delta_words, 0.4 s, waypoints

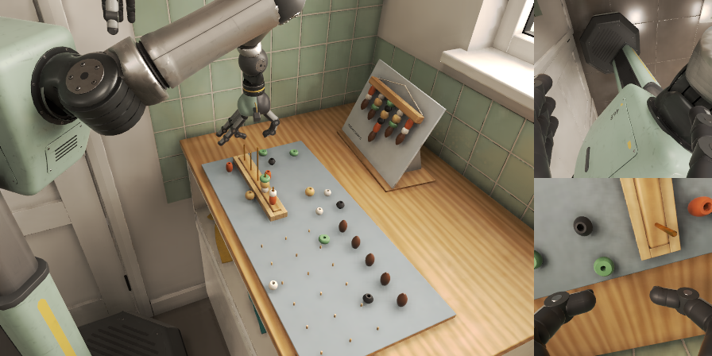R -31 654 1005, 0 100 -1, -98 0 -19, 47, tips 0 -33 129, 23 100 131, 0 31 130, -23 101 131. L -282 247 784, -10 98 -19, 23 -16 -96, 126, tips 0 76 145, 23 -74 147, 0 -74 147, -23 -74 147. Camera 728, 1 63 78, 100 -1 0

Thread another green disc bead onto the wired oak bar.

R right 20 down 35 away 7 cw 12t500501500i500503497m500499500r500502498 L right 0 tipaway 0
